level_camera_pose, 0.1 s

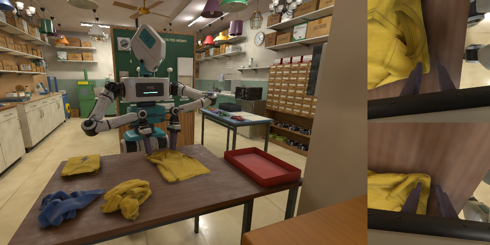R -226 476 1108, 15 99 -7, -50 14 86, 37. L -76 477 1195, -5 98 -19, -49 14 86, 35. Base. Camera 1306, 0 24 97, 100 0 0
R443619527515599493450514586037 L481619549495598481451514586035 B500500500

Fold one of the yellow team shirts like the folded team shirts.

R443616528514599494450512586037 L481616550494598482451513586039
